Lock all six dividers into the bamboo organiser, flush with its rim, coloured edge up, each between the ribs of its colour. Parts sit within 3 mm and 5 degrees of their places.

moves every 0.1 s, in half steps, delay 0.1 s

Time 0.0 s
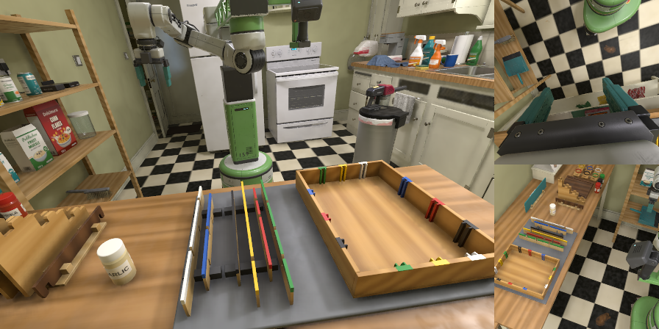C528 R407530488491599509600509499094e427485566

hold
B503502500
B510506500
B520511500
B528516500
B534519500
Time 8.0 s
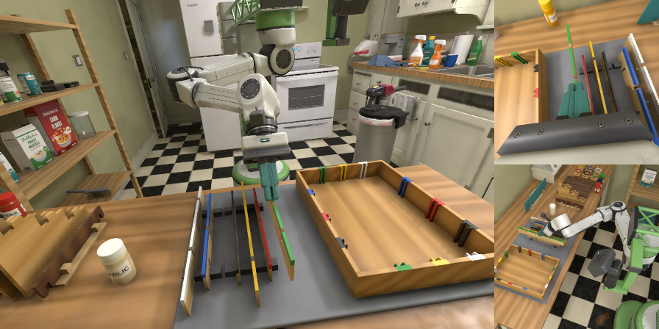C528 R510567344507575435401499489004e448523444

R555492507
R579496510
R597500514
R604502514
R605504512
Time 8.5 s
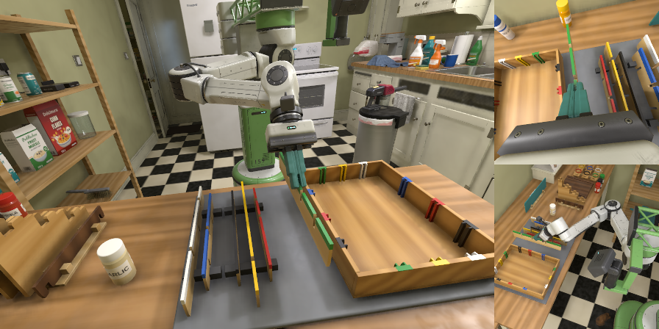C528 R529566346507575435401499489004e457524432

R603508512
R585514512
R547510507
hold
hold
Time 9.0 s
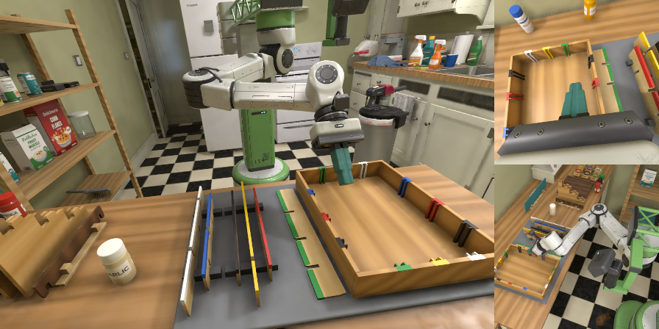C528 R549568349507575435401499489000e467527422

R496500501503500500540
R487502499511500502540
R465506496527500503540
R443512497542500504540
R422522498558500505540
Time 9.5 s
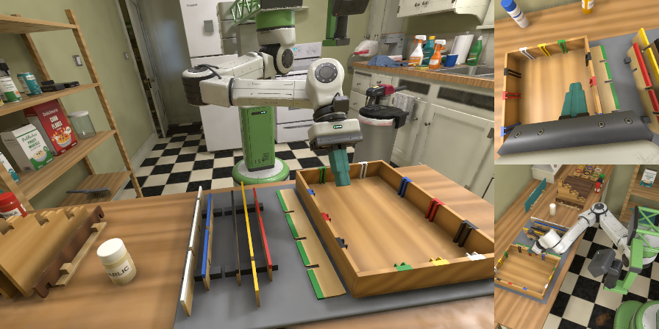C528 R544569348505584445401499489000e466521422

R412532498569498507540
R417536498565498505540
R435534503554500503540
R458524503534500502540
R480512503517500503540
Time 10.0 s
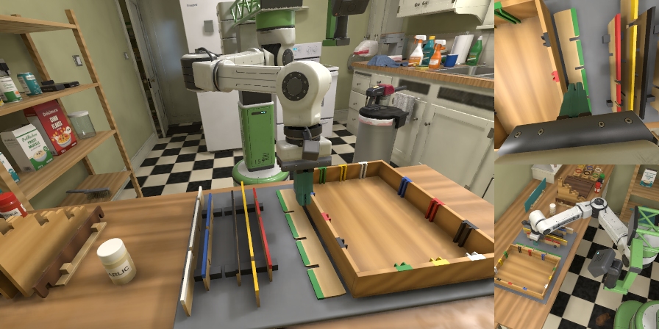C528 R524578348501600495401500488011e471515418

R491504501507500502540
R498500501503500500535
R500500500
hold
hold
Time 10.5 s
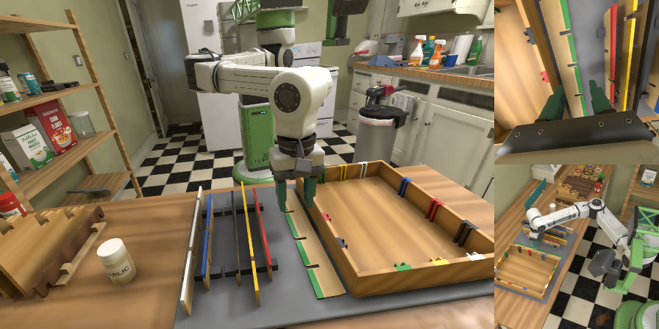C528 R522579348500600500401500488056e472515417

hold
R500504500
R499512498498500501500
R499528498
R500544500
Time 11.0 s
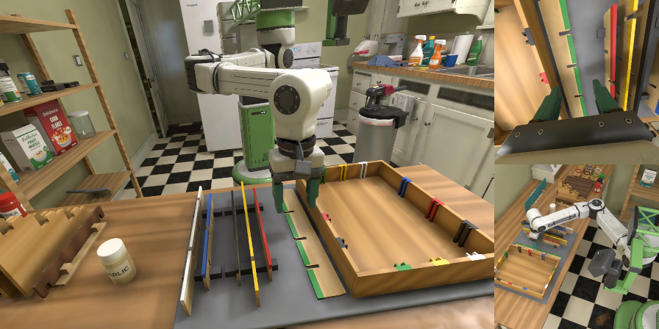C528 R522581348500600500401500488060e472517417

R498550501
R500546500e501520502
R500538500
R501530502
R501524502
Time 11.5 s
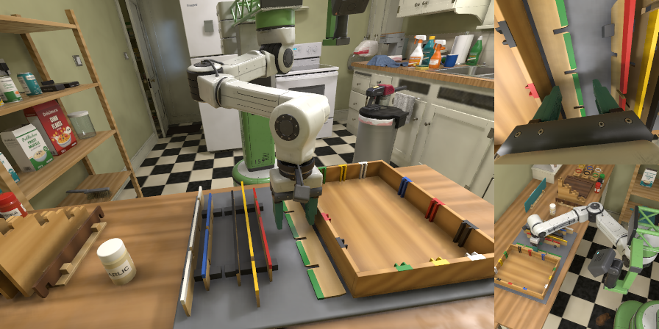C528 R522592348500600500401500488060e472523417

R500516500
R500510500
R498508501
R497504500
hold
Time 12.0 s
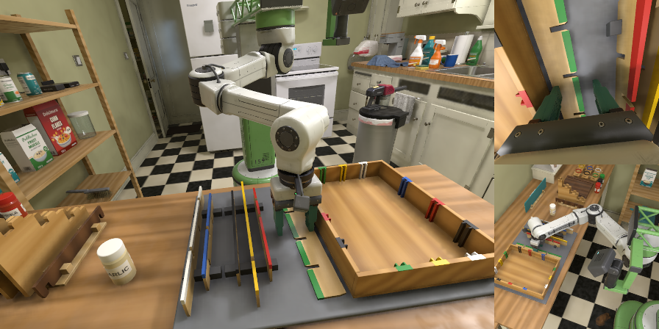C528 R522596348500600499401500488060e472525417

R492504499
R487504499
R482504499
R482504499
R483502500
